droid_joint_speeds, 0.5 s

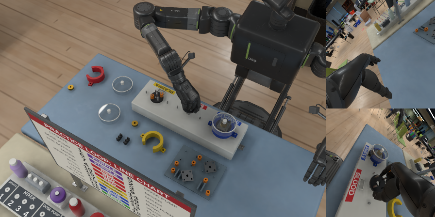R joints 97 69 -84 125 104 -58 -22, 396 -176 120, 0 1 -100, 26 96 1, 36, tips 15 12 124, 15 81 125, 7 44 66, -10 42 58, -21 41 53. L joints 84 82 -56 130 72 -79 47, 439 327 180, 0 0 -100, -100 0 0, 96, tips 15 12 123, 21 -106 124, 4 -106 125, -13 -107 122, -28 -104 102. Torso joints 168. Base. Camera 1130 148 1200, -50 -31 -81, -53 85 0

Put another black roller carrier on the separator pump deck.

[-0.10, -0.02, -0.04, -0.06, 0.00, 0.03, -0.10, 0.78, 0.000, 0.000, 0.000, 0.000, 0.000, 0.000, 0.000, 0.000, 0.000, 0.000, 0.000, 0.000, 0.000, 0.000, 0.000, 0.00, 0.00, 0.00, 0.00, 0.00, 0.00, 0.00, 0.00, 0.000, 0.000, 0.000, 0.000, 0.000, 0.000, 0.000, 0.000, 0.000, 0.000, 0.000, 0.000, 0.000, 0.000, 0.000, 0.000, 0.000, 0.000, 0.000]
